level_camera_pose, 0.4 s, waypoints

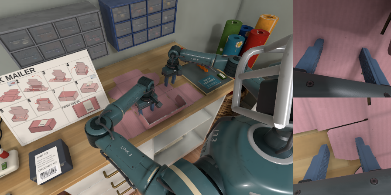R 120 668 738, -7 100 -5, -84 -9 -53, 44. L -25 691 533, -2 100 2, -84 0 -54, 60. Base. Camera 706, -3 73 68, 100 4 0
R530667435493600495416491447044 L494673383498600502416500446060 B500500500

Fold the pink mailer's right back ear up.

R530674437493600495416491447044 L494677383498600502416499446061
